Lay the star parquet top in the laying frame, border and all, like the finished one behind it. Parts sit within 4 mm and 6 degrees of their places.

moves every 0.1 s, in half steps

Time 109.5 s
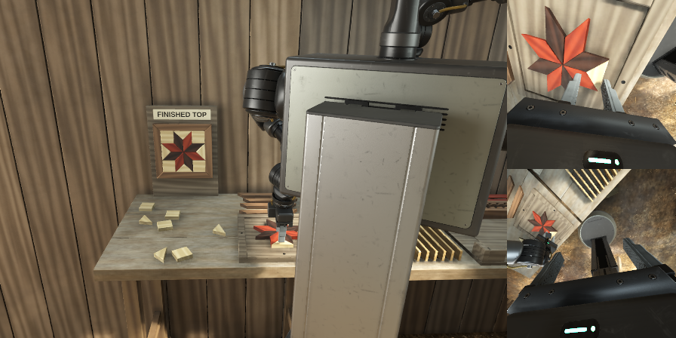C520 R597550483500600500589500454110e655466463 L527648505499598521507521402039e513557547

L411482526496484500500
L393490525494482500500e250452445
L387494521492480498500e248448405
L391496511492480496500e271454374
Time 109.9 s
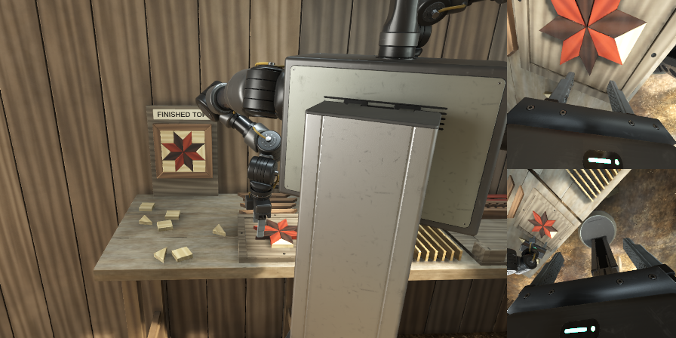C520 R596550483500600500589500454110e655466463 L508645511497599517519517403062e469548538

L390498501490480496500e302458351
L386498491488480497500
L385498483488480497500
L389500473488480495500
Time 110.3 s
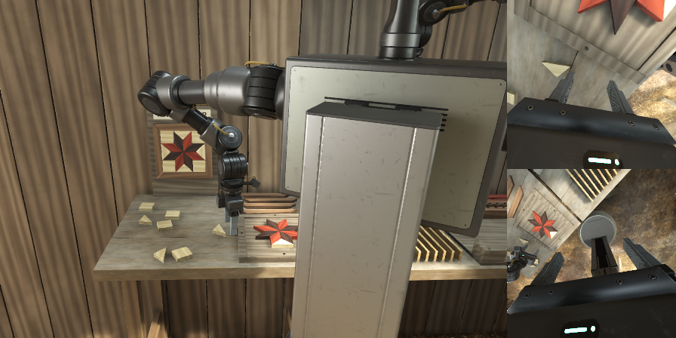C520 R596550482500600500589500454110e655466463 L486645510497600509533509406062e436539511

L390502461488480493500
L394508449490480496500
L396514441494480496500
L411518440496482498500
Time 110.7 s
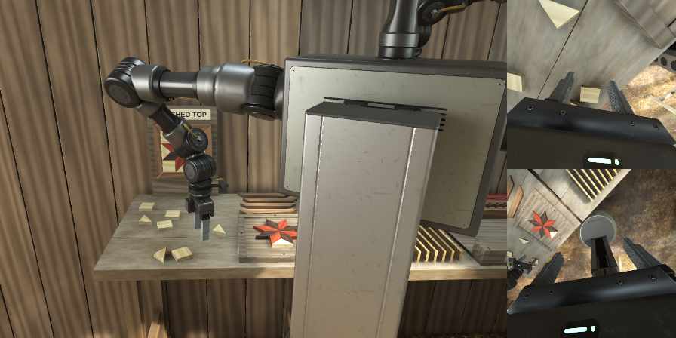C520 R596550483500600500589500454110e655466463 L464647501499600502546502411062e424528490

L426518445498484498500e489470466
L454516462498490500500e498484492
L475514479498494500500e504490510
L492508494
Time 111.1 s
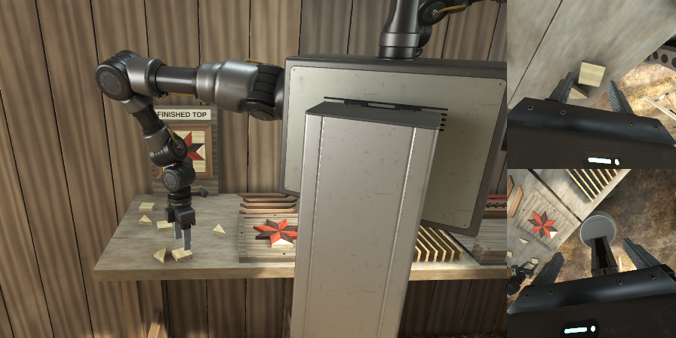C520 R596550482500600500589500454110e655467463 L452650493500600500553500415062e423524487

hold
L500500498
hold
hold
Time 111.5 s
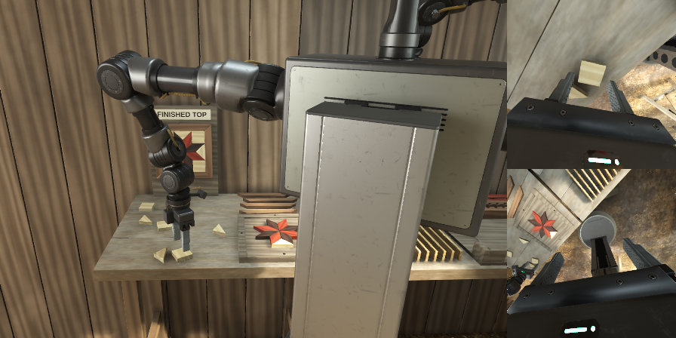C520 R596550483500600500589500454110e655466463 L452650492500600500554500416062e423524487

hold
L500510502
L500522500
L500532500e515522535
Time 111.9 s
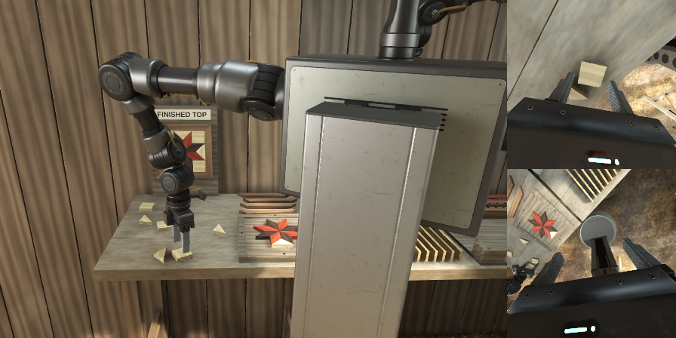C520 R596550483500600500589500454110e655466463 L452652492500600500554500416062e424526489

L502534500e512528541
L502528500e511522532
L502518500e507514518
hold
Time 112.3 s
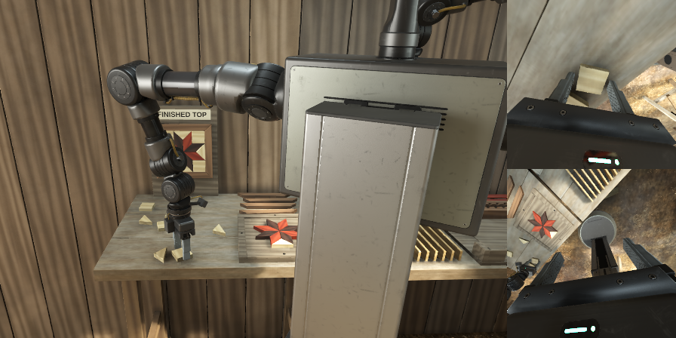C520 R596550483500600500589500454110e655466463 L452658493500600500554500416062e426530495

hold
hold
L500500500502502500460
L500500502500502500460
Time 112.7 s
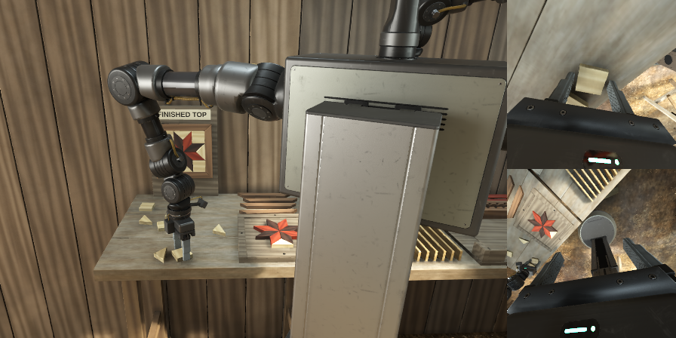C520 R596550483500600500589500454110e655466463 L452658492500600500553500415062e426530495

L500500500500500500460
L500498500500500500460
L500500498500500500490
L500500500500500500490
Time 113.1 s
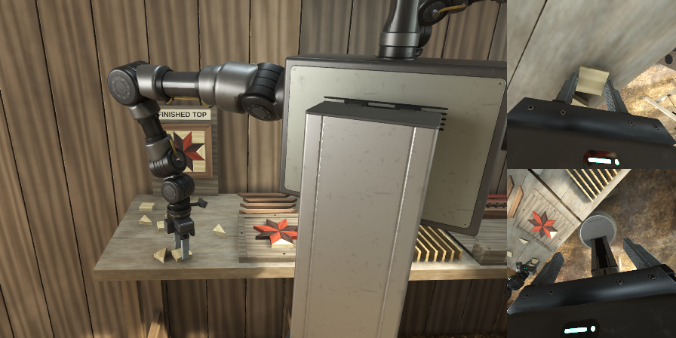C520 R596550483500600500589500454110e655466463 L452658492500600500553500415048e426530495

L500500500500500500490
hold
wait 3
L500486500
L502470500500498500500
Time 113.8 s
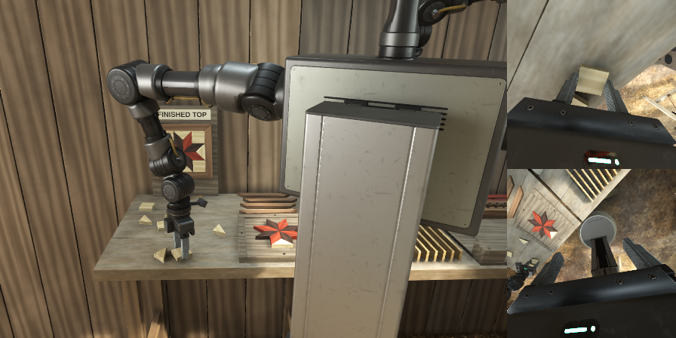C520 R596550483500600500589500454110e655466463 L452657492500600500553500415048e426529495

L512452503500494500500
L530442505500486500500
L560444513500470500500
L587458520500454500500
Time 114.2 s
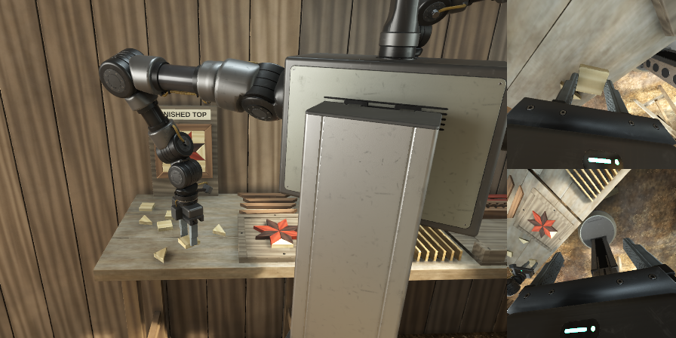C520 R596550482500600500589500454110e655466463 L460646494500600500565500424048e424523490

L609476525500444500500
L617488527500438500500
L621496527500436500500
L621502529500436500500
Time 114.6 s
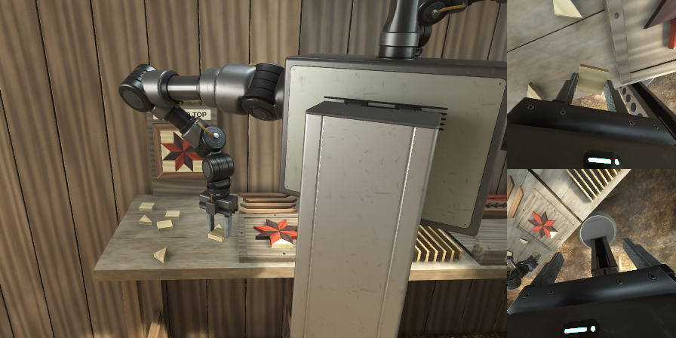C520 R596550483500600500589500454110e655466463 L483644499500600501590500457048e430534503

L619506527500436500500
L617508527500438502500
L599510522500446502500
L581510518500456502500e597548578
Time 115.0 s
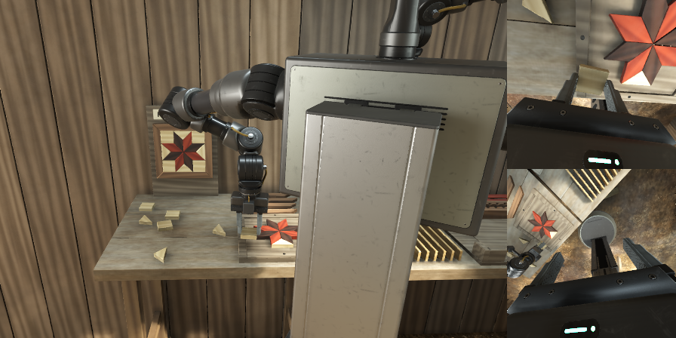C520 R596550483500600500589500454110e655466463 L506646504500600501600500495048e450552523

L550510510500470500500e564522547
L526506505500484500500e533510523
L508504500
hold
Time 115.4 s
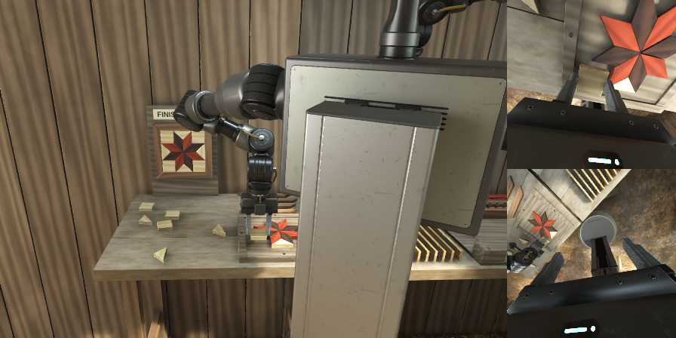C520 R596550483500600500589500454110e655466463 L511647505499600500600500506048e459555530

hold
hold
hold
L502510500
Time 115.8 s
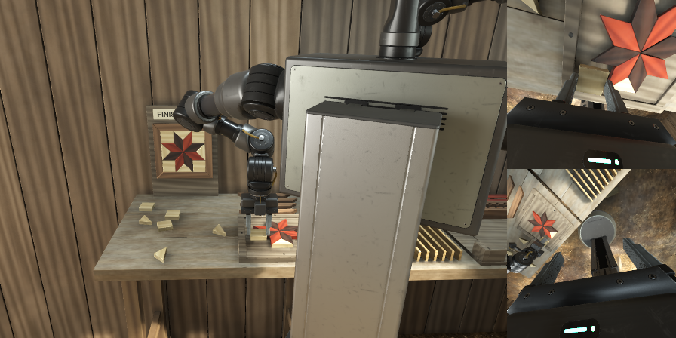C520 R596550483500600500589500454110e655466463 L511647505500600500600500506048e459555530

L502522500500498500500
L500532500
L500534500
L500526502
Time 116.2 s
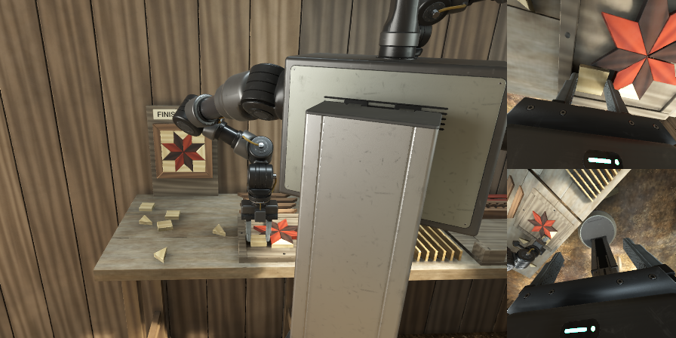C520 R596550483500600500589500454110e655466463 L511653505499600500600501507048e459558529

L500514502500500498510
L500506500500500498505
hold
L500500500
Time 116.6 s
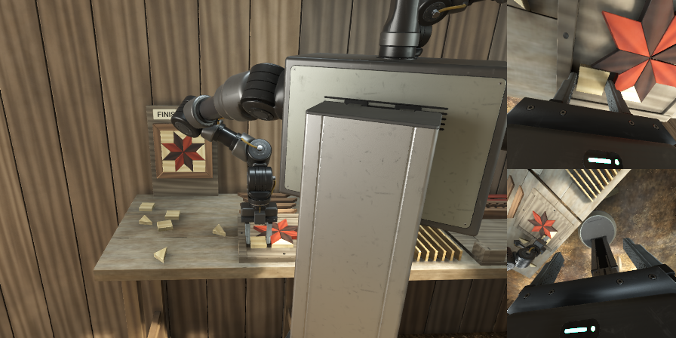C520 R596550483500600500589500454110e655466463 L511655505500600500600500506053e458559527

hold
hold
hold
L500496498500500492500
L500494498501500484500
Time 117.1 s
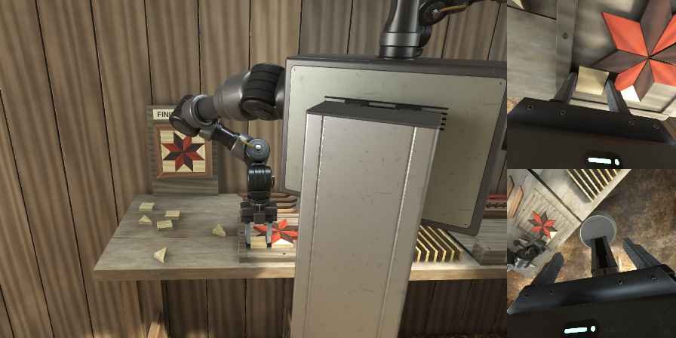C520 R596550483500600500589500454110e655466463 L511654505503600500600497507053e457558527

L498494498501500480500
L500494500501500480500
L506494500501500486500
L516496503
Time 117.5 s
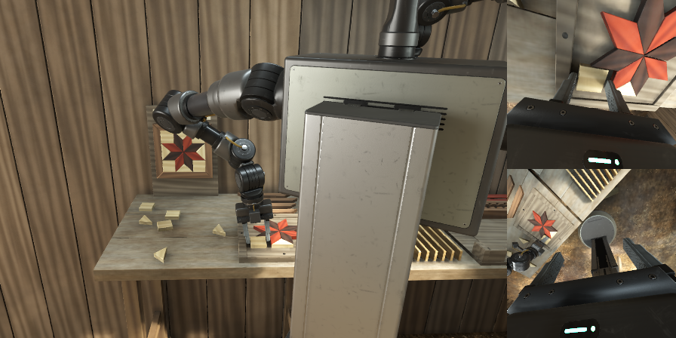C520 R596550482500600500589500454110e655466463 L511653505514599501599486506053e447554520

L522498503
L522500503
L514500501
L506500498
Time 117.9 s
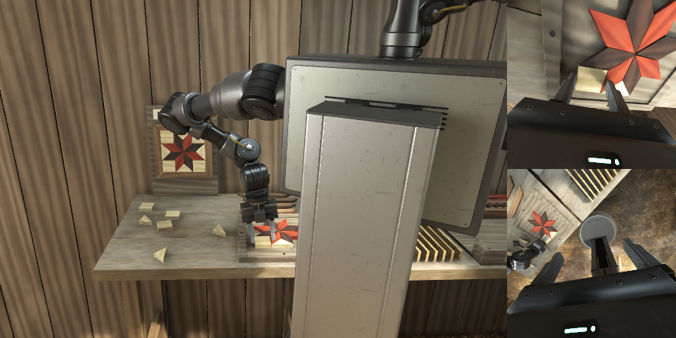C520 R596550483500600500589500454110e655466463 L515653506515599501599485507053e450556522

L502500498
hold
hold
hold
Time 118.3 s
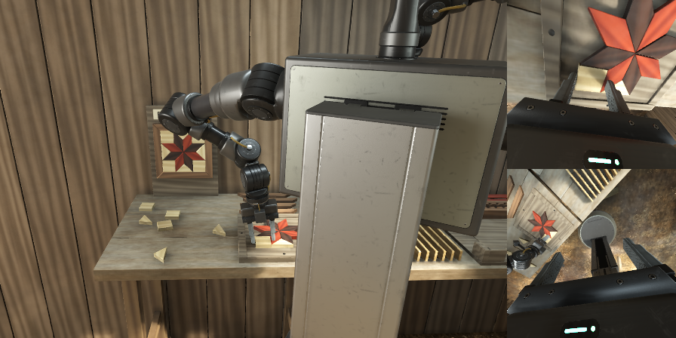C520 R596550483500600500589500454110e655466463 L515653505515599501599485506053e450556522

L498488500
L492474500
L484468503502498498500
L474470507500496500493
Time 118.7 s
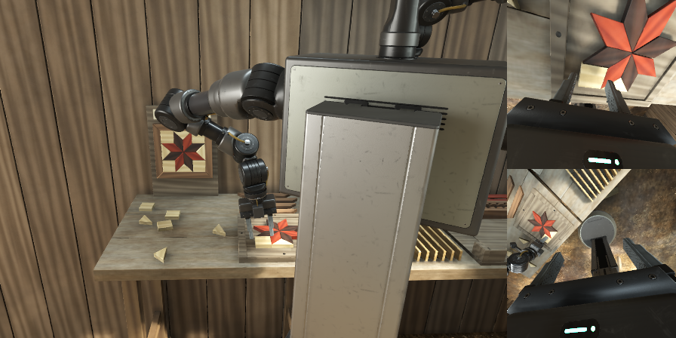C520 R596550483500600500589500454110e655466463 L513649506515599501599485507053e448553521

L447476516500492500500
L423482527500488502500
L402488534500484502500
L394494535500482502500
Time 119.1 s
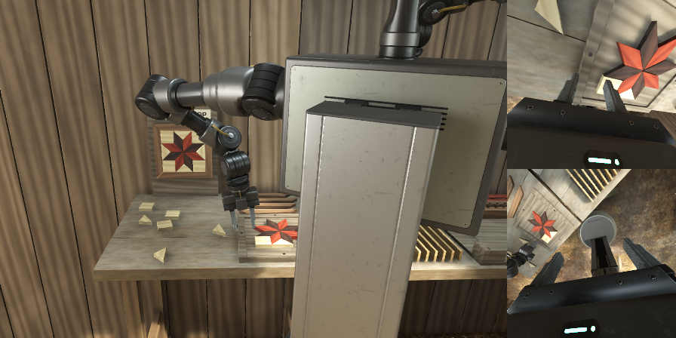C520 R596550483500600500589500454110e655466463 L497645512514599502598486516046e437542512

L392498537500482504500
L392498537500484506500
L394498537498484506500
L394500535498482506500
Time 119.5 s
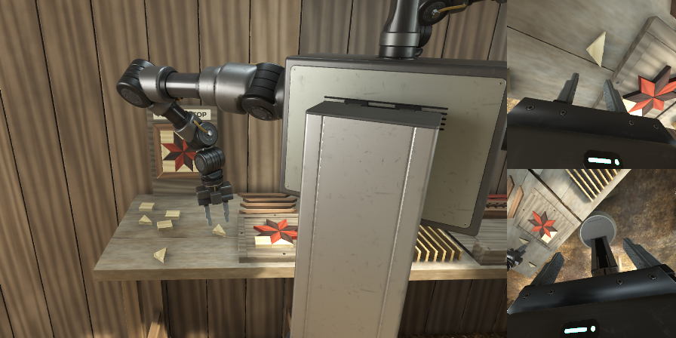C520 R596550483500600500589500454110e655466463 L475645519510599502596490528046e429531501

L394500535498482506500
L392500535498482506500e485480471
L392500535498482506500e487486475
L392500535498484506500
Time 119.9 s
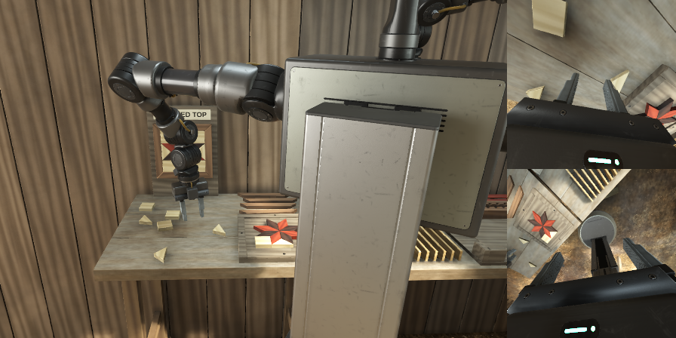C520 R596550483500600500589500454110e655467463 L454645527506600502592494540046e427527495

L394498537498484506500
L392500535498482508500
L392502535498482506500
L394504535498484506500
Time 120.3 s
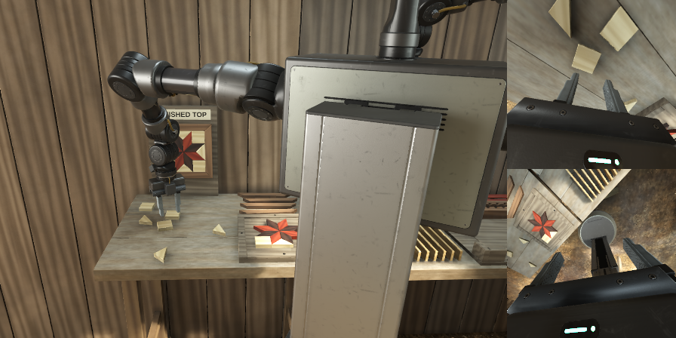C520 R596550483500600500589500454110e655466463 L432645535502600500586498550046e426526495

L394510537498484504500
L400514536500484504500
L411518530500484502500
L429520525500488502500
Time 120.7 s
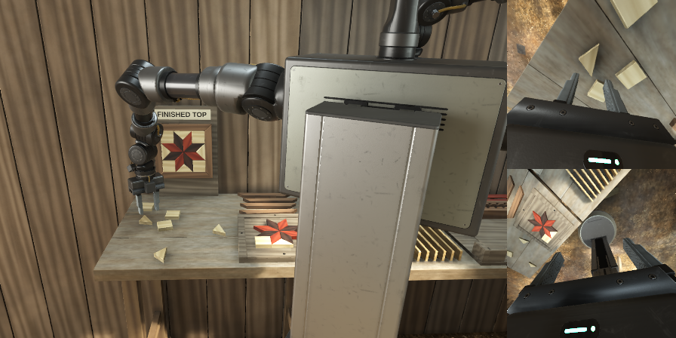C520 R596550483500600500589500454110e655466463 L413648541501600500580499559046e429532500

L455518516500494502500
L476512509
L490504502502498502500
L498500500
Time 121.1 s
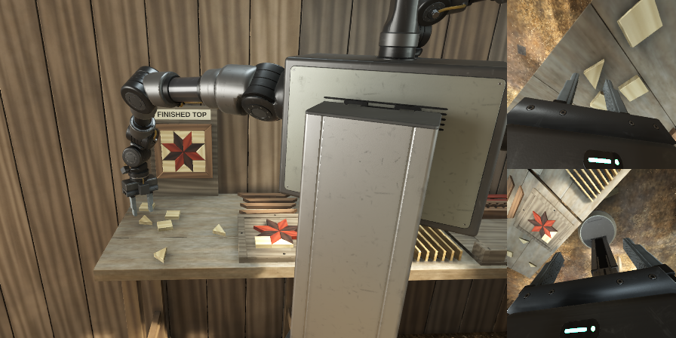C520 R596550483500600500589500454110e655466463 L408651543500600500579500561046e431536504

hold
hold
hold
L500510500
L502522500
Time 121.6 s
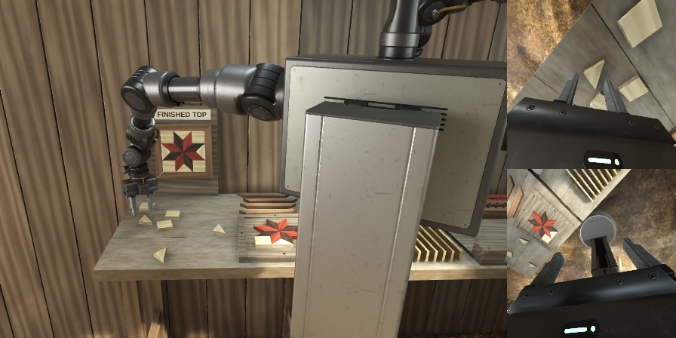C520 R596550483500600500589500454110e655466463 L408651543500600500579500561046e431536504

L502530500498502500500
L500532500
L500526502
L500518500
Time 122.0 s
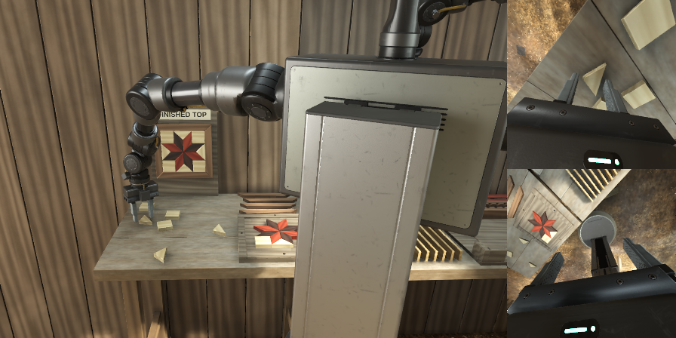C520 R596550483500600500589500454110e655466463 L408657543500600499580500561046e434541507

L500508498
hold
hold
L502498500500500500460
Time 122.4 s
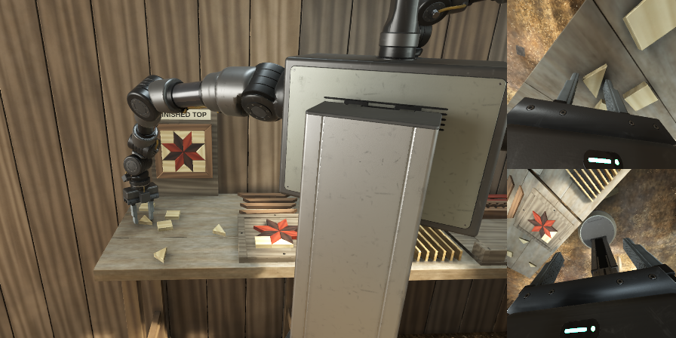C520 R596550483500600500589500454110e655466463 L408658543500600499580500561046e434542507

L500500500500500500460
L500500500500500500460
L500500500500500500460
hold
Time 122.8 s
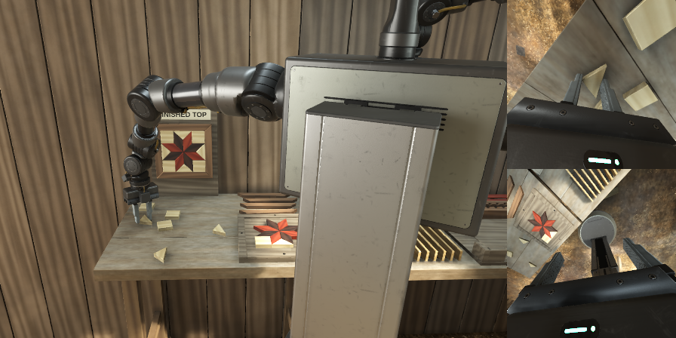C520 R596550483500600500589500454110e655466463 L408658543500600499580500561034e434542507

hold
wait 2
L500486500
L502470498
L512450499500496500500
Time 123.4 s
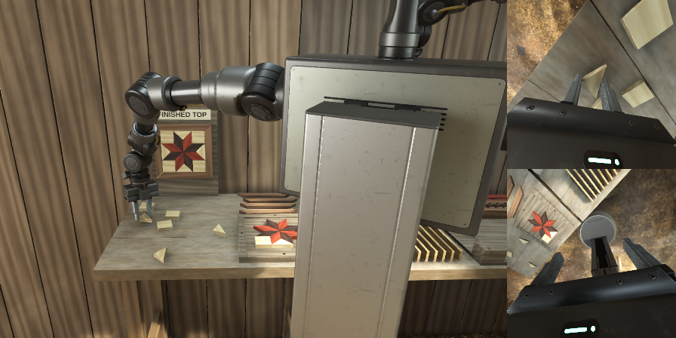C520 R596550483500600500589500454110e655466463 L408655543500600499579500561034e433540506

L528440499500492500500
L560444501500486500500
L588458502500480500500
L610474503500476500500
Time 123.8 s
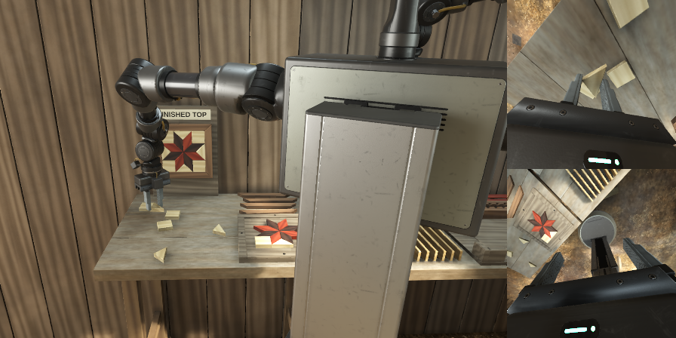C520 R596550482500600500589500454110e655466463 L421645543499600500572500569034e429531501

L616488503500474500500
L620496503500472498500
L622500503498470498500
L622500503498472498500
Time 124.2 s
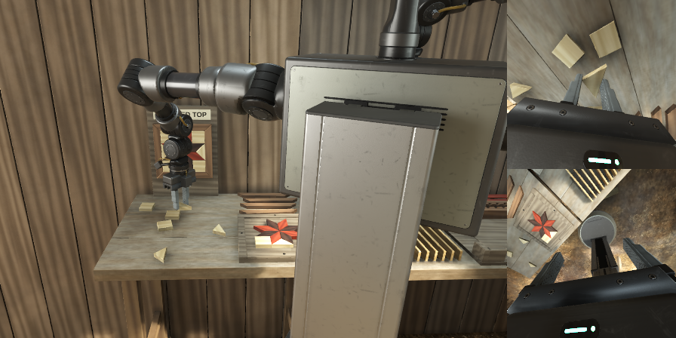C520 R596550483500600500589500454110e655466463 L446644544500600500557500582034e430531502

L622500503500472500500
L620500501500472500500
L620500501500472500500
L620500503500472500500e538530554
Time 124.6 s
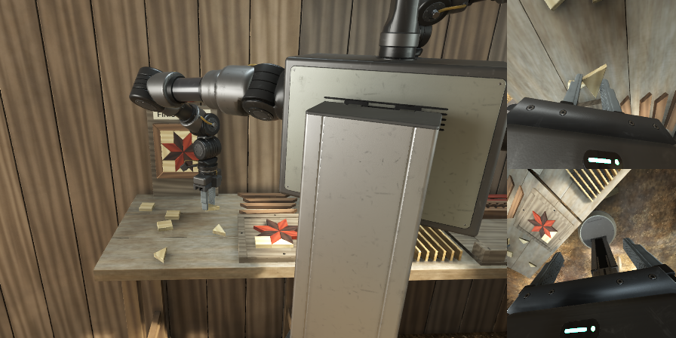C520 R596550483500600500589500454110e655466463 L470644544500600500540500592034e434536509

L622500503500470500500
L620498505500470500500
L620500501498472500500
L620500501498472500500
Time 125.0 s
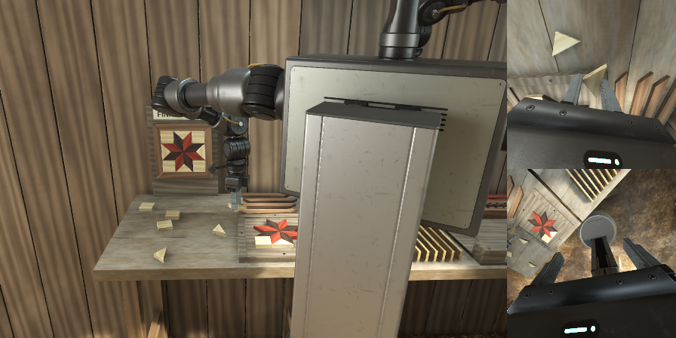C520 R596550483500600500589500454110e655466463 L494644544500600500521500598034e445543521

L620502501500472500500
L620506503500472500500
L616508503500472500500
L600510502500476500500
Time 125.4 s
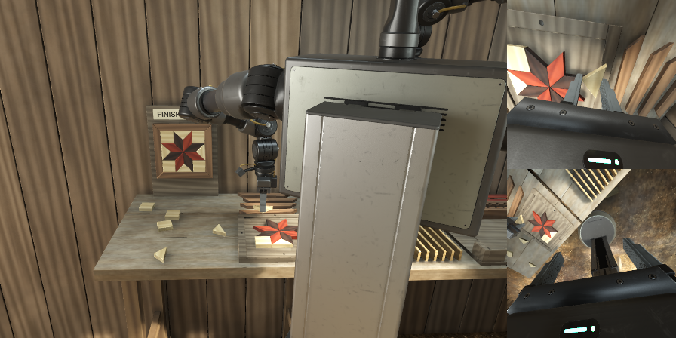C520 R596550483500600500589500454110e655466463 L518645544500600499502501600034e461551533

L580510501500480500500e568518537
L550508500500488500500e545512522
L526506499500494500500e524506511
hold
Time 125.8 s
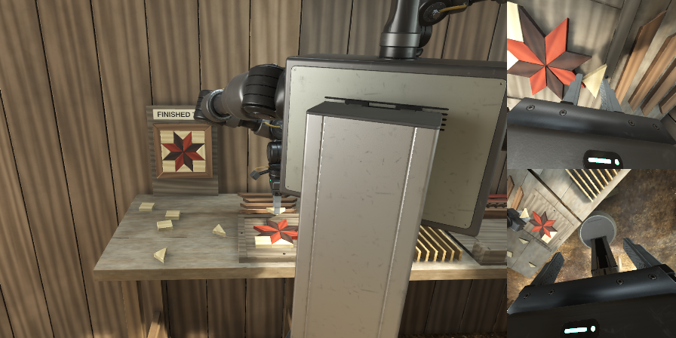C520 R596550483500600500589500454110e655466463 L527647544500600499494501600034e472554538

hold
hold
hold
hold
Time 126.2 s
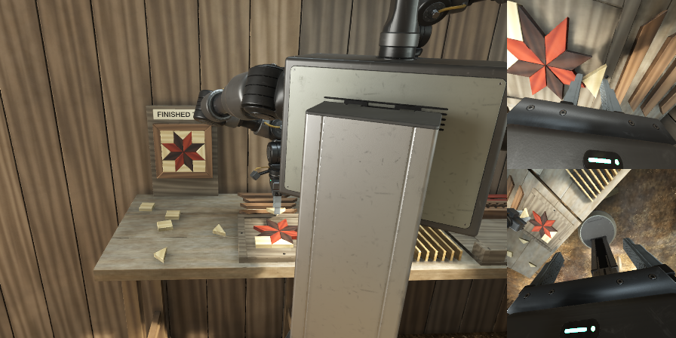C520 R596550483500600500589500454110e655466463 L527647544500600499494501600034e472554538

hold
L500500500500498500500
hold
hold
L500510500
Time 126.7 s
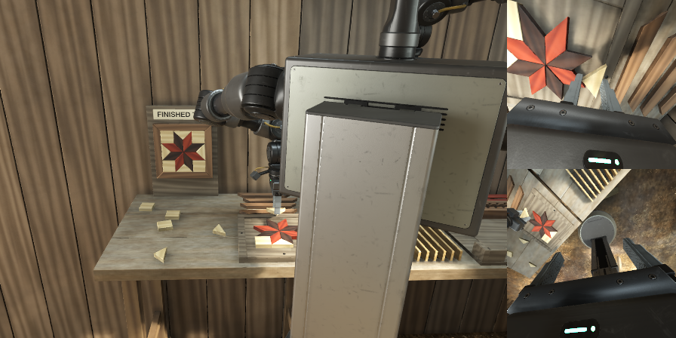C520 R596550483500600500589500454110e655466463 L527647544500600499493501600034e472554538

L500524500502500500500
L500532500
L500534500
L500526500
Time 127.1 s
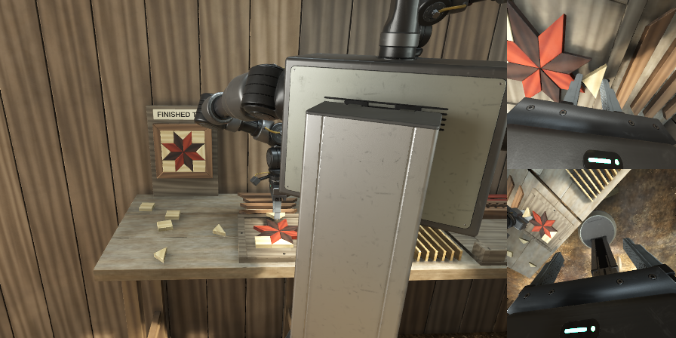C520 R596550483500600500589500454110e655466463 L527652545500600500493500600034e473558537

L500516500500500500510
L500506498500500500505
hold
hold
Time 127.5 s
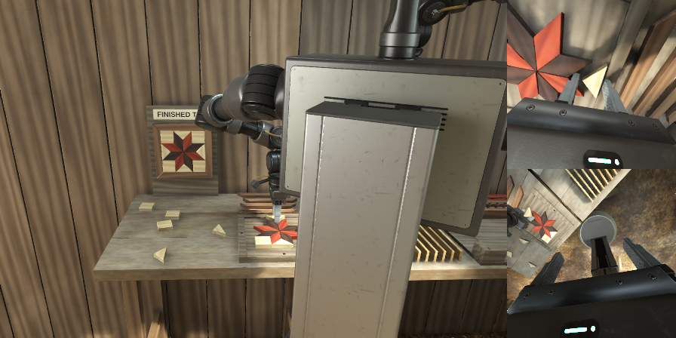C520 R596550483500600500589500454110e655466463 L527655544500600500493500600044e473559537

hold
hold
L500498500498500500500
L500496500488500499500
